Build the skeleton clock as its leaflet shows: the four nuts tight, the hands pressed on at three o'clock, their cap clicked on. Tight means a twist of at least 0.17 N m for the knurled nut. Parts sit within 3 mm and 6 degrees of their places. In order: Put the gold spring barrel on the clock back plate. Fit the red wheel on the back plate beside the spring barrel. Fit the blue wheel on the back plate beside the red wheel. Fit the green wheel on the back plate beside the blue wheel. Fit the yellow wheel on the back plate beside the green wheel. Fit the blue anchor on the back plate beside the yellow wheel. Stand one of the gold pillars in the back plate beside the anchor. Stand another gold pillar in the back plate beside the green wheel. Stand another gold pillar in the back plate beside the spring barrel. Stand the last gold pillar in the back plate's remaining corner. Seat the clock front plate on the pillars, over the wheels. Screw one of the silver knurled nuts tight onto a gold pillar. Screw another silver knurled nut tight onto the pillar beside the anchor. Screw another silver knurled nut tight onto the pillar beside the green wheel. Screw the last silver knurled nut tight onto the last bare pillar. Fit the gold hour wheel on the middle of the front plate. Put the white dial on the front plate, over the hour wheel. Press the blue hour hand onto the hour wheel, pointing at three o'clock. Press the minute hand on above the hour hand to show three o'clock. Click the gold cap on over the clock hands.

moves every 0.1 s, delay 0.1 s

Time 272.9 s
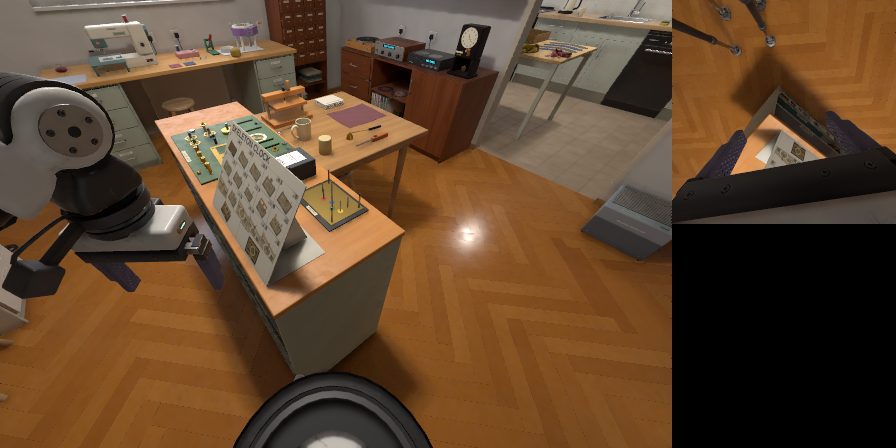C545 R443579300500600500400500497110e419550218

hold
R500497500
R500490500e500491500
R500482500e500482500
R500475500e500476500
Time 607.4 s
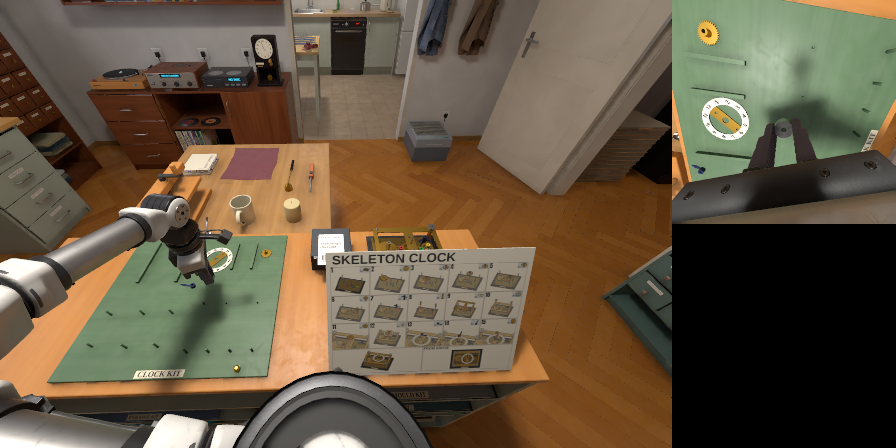C545 R419641345500600501541501409022e413556259

R552495521500489499500
R552495521500488500500
R552495521500488500500
R552496522500488500500
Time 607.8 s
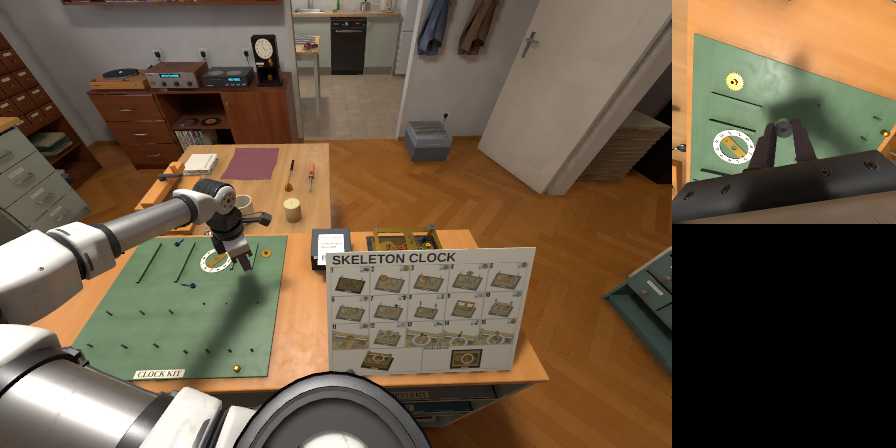C545 R444639355500600501557501418022e417552275

R552496522500489500500
R552496521500489500500
R552495521500488500500
R552495521500488500500
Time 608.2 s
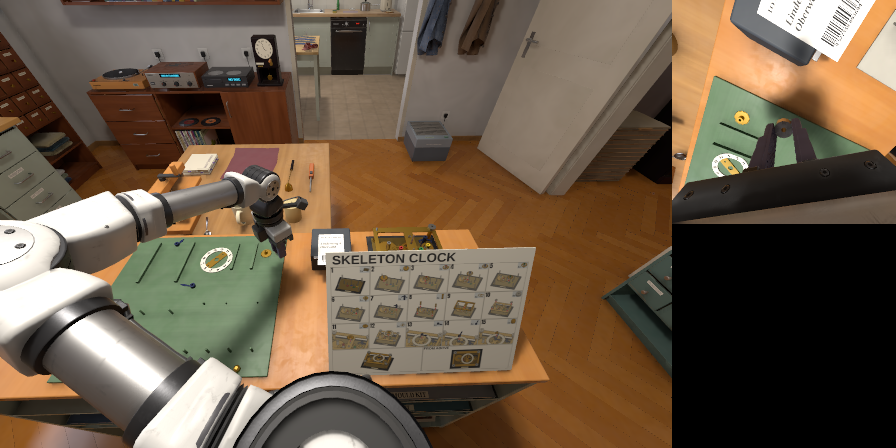C545 R463638363500600502568501427022e422551287

R552496522501489500500
R552496522501489500500
R552496522501488500500
R551495522500488500500
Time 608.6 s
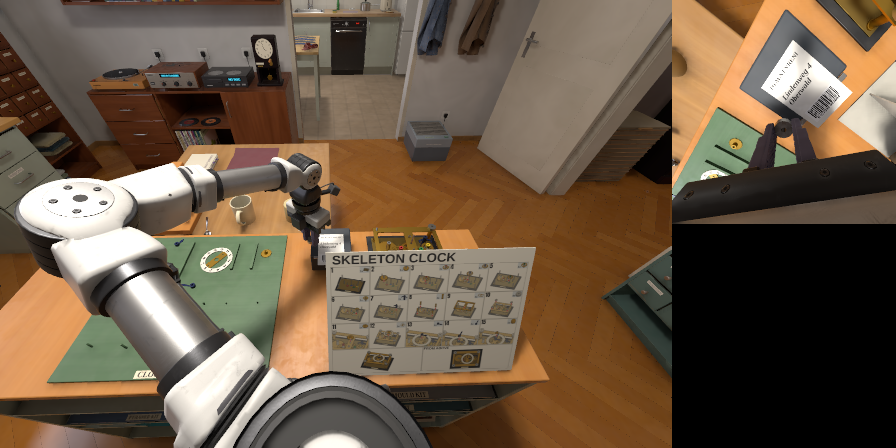C545 R487636374500600502581501441022e436550306

R552496522500488500500
R552496522500489500500
R552496522501489500500
R551496521501489500500
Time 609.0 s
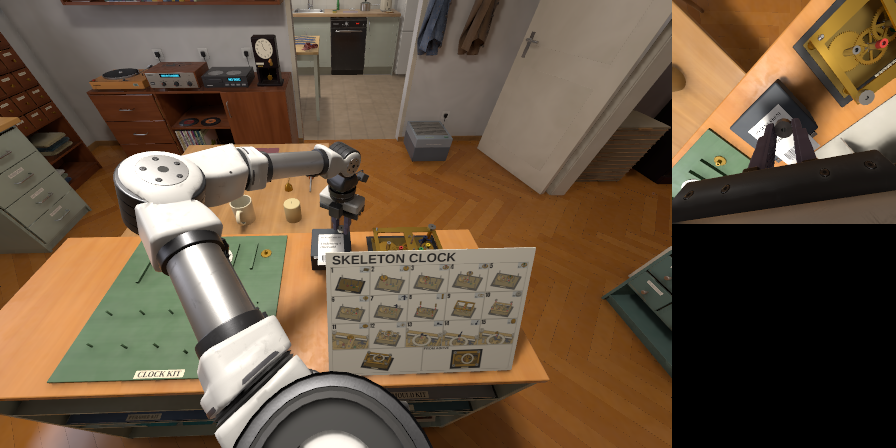C545 R506634382499600502589501454022e447551317

R551498521501489500500
R545506519500489500500
R536514516500490500500
R522519510501493500500
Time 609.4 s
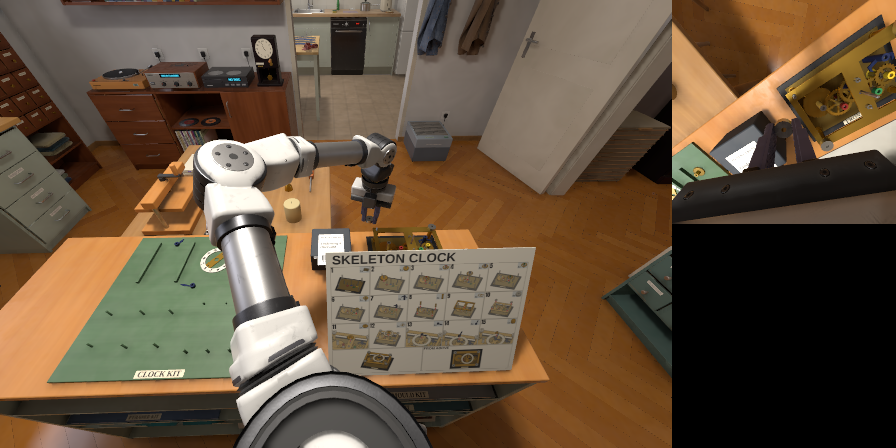C545 R527634390499600502595502469022e464554328

R510519505501496500500
R502513501
R501506500
R500502500
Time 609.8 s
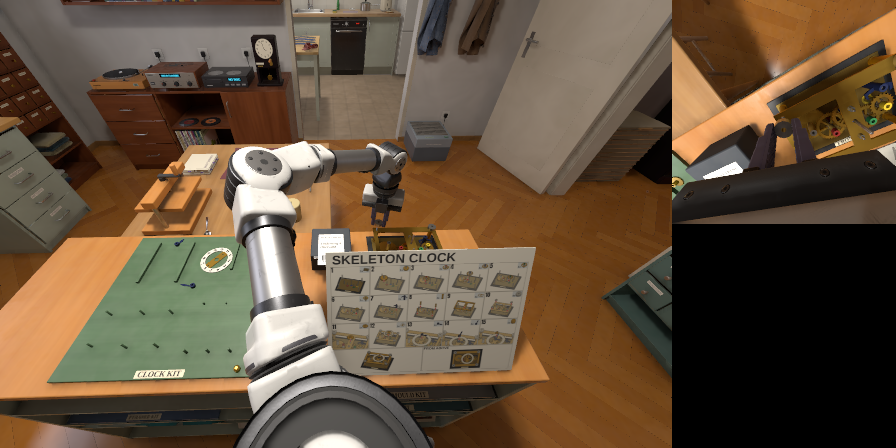C545 R533641393499600503597502475022e471558332

hold
hold
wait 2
R499501500
R499503501
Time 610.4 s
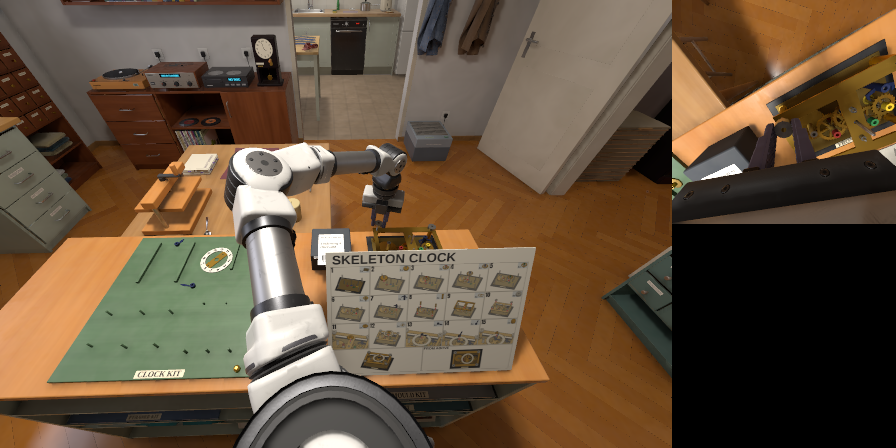C545 R533642393499600503597502475022e470558332

R498505501
R499506500
R499506500
R500506500
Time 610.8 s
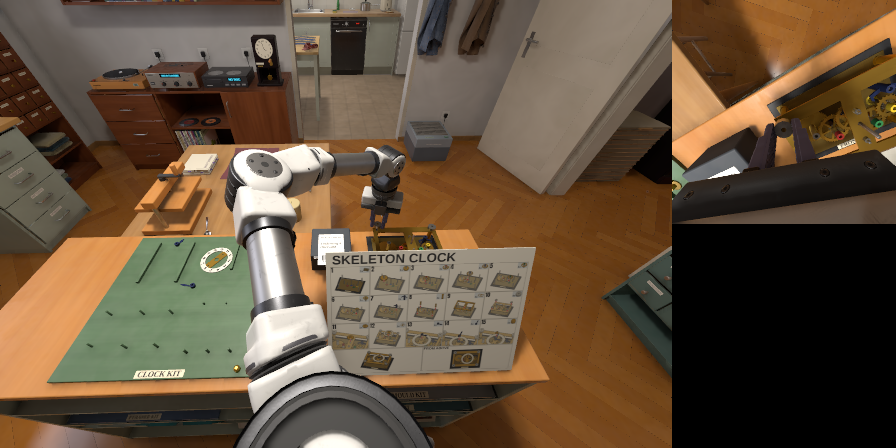C545 R532644393499600503597502475022e470560332

R500506500
R500506500
R500505500
R500500500500500500500
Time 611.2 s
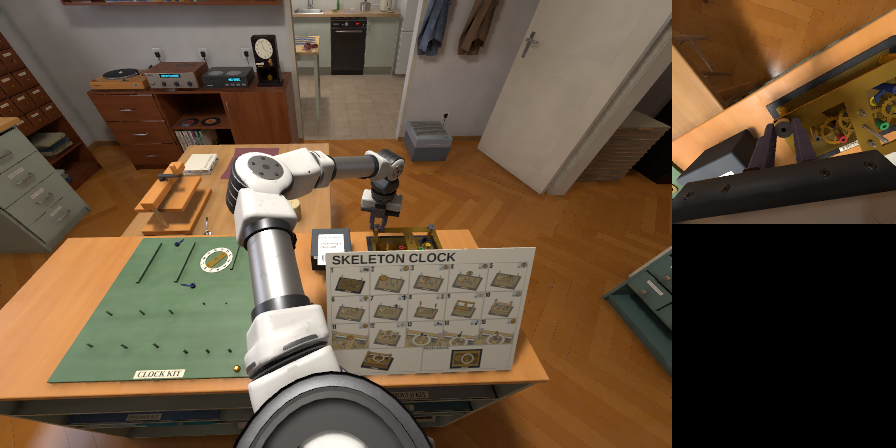C545 R532646393499600503597502475022e470561332

hold
hold
hold
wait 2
R500500501500521500500
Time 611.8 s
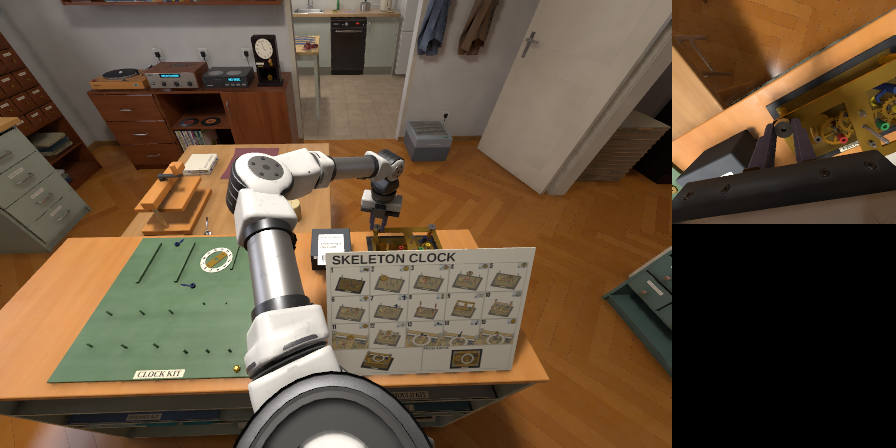C545 R532646393499600503597502475022e470561332

R500500501500543501500
R500500501500554501500
R500500501500555501500
R500500501500556501500
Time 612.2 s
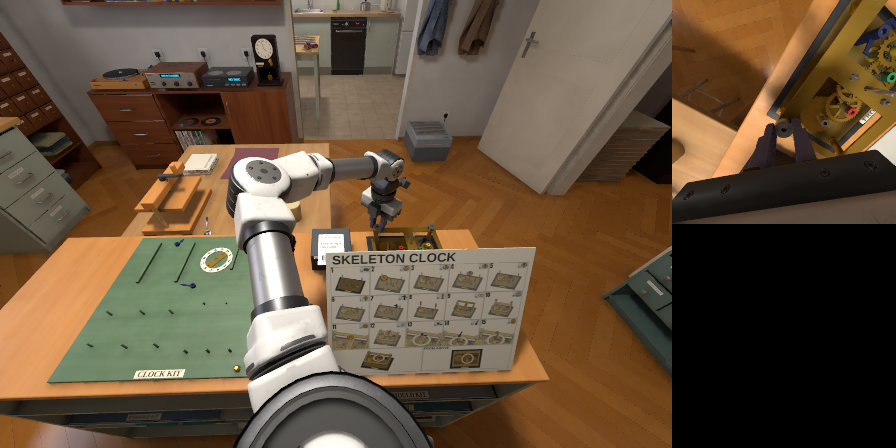C545 R532646393499600503568503426022e470563332

R500500501500556501500
R500500501500555501500
R500500501500555501500
R500500500500555501500
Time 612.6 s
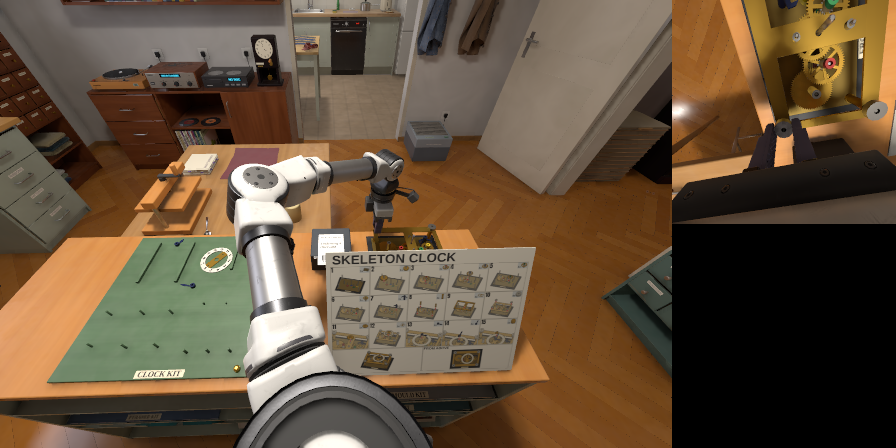C545 R532646393499600503495503400022e468565332

R500500500500556501500
R500500500500556501500
R500500500500555501500
R500500500500555502500
